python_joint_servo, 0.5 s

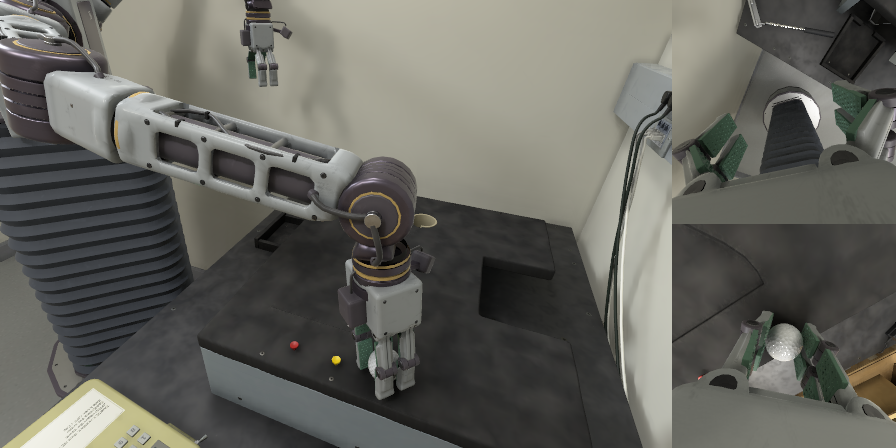R joints 69 79 -79 43 92 -73 144, 445 -893 933, 7 -12 -99, -2 -99 12, 39. L joints 135 5 -125 92 -42 68 -117, 504 -71 1133, 0 0 -100, 0 -100 0, 112. Torso joints 388. Camera 256 -1142 1328, 35 78 -52, 92 -40 3
right.servo_j([1.198, 1.386, -1.387, 0.743, 1.608, -1.266, 2.510])
right.gripper.move(0.039)
left.servo_j([2.349, 0.082, -2.178, 1.600, -0.732, 1.179, -2.050])
left.gripper.move(0.112)
torso.move(0.388)

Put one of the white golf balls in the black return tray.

right.servo_j([1.232, 1.515, -1.349, 1.055, 1.546, -1.351, 2.627])
right.gripper.move(0.030)
